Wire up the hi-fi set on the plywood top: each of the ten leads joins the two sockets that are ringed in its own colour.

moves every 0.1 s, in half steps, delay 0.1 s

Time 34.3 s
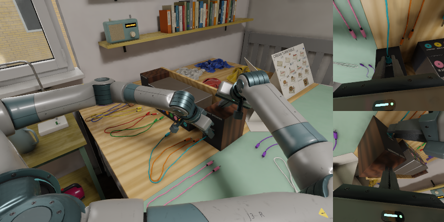C531 R553600421492568573410463524002e564575290 L539628407546582535439500580023e430574417

R491478487 L452466493498496501500
R493446468 L422466506501492502500
R494428437493498497500 L396486528500488500500e434498552
R493430403493498490500 L383508545500486500500e416510558
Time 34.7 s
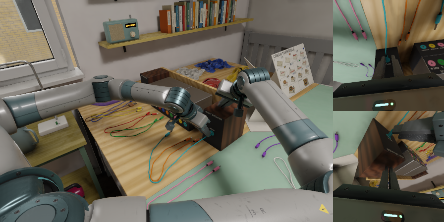C531 R553598420491570570411463525004e564573290 L533624406545582535438500578023e426571420

R490462381490496485500 L379528560500484500500e409518558
R488484371489496481500 L380540566501484502500
R489498368488494479500 L381540567501484502500
R488500366488494479500 L381538567500484500500
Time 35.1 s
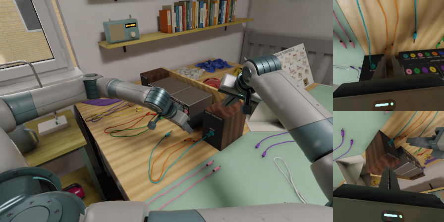C531 R552589402495574567408471525004e566567277 L514627415542582539432500573023e411573431

R485498366487494480500 L390534559500484500500e403526538
R484498364486496478500 L405530552500486500500e416520530
R485500366487496477500 L431522537e443508519
R488502366487496477517 L452516525499494503500
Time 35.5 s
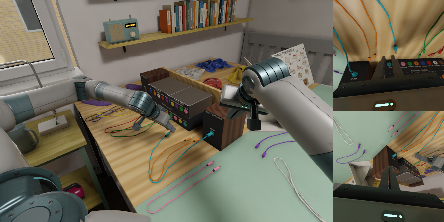C531 R550589383502578563405482524004e565563259 L497632424539582543426500567023e395578438

R491520393488494482500 L473508513500496500500
R495542428490496485500 L484504508
R498556472492496491500 L491502504500498500500
R502554503
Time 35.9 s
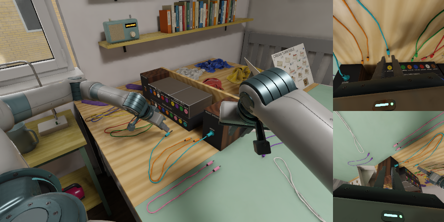C531 R548592361511581558403497523021e562561244 L489635429537582544423500564023e389579439

R502536513 L498500501
hold
hold
R497498499
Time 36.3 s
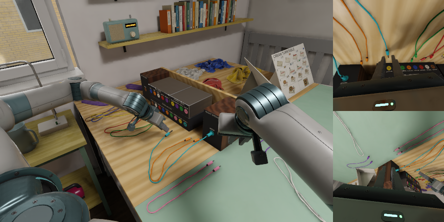C531 R549599362512582556402499522021e562563244 L489636429537582544423500564023e389579439

hold
hold
hold
hold
hold
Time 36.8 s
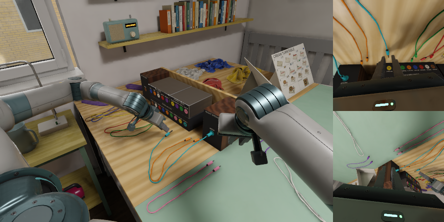C531 R549599362512582556402499522021e562563244 L489635429537582544423500564023e389579439

hold
L496498498
L495498496
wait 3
L501510502
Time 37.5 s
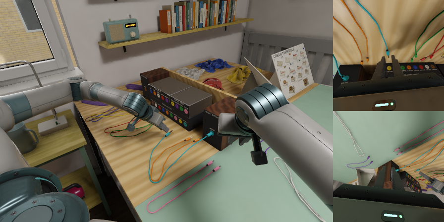C531 R549599362512582556402499522021e562563244 L489635429537582544423500564023e389579439

L505526504
L507540507
L507544507
L504538507
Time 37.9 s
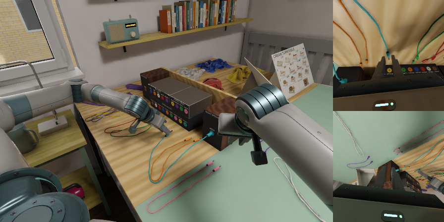C531 R549599362512582556402499522021e562563244 L490639430537582544423500564023e389581439

L502530503
L501520502
L500514500
L498508501
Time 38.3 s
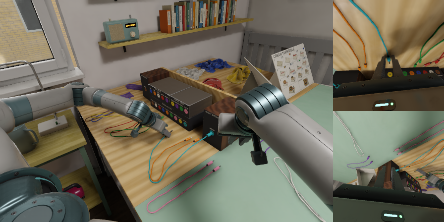C531 R549599362512582556402499522021e562563244 L491645430537582544423500564023e389585438

hold
hold
L498504501500500500478
hold
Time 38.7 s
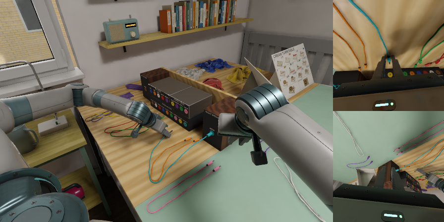C531 R549599362512582556402499522021e562563244 L491645430537582544423500564022e389585438

hold
L496504501
hold
hold
L491492494
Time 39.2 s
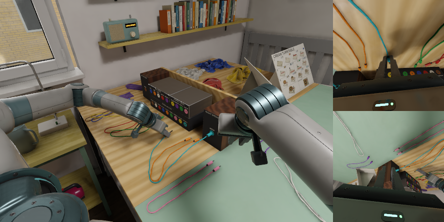C531 R549599362512582556402499522021e562563244 L491645430537582544423500564012e389585438

L488478489498502501500e501480504
L493464486498506501500
L508454490500514500500
L532462501500524500500
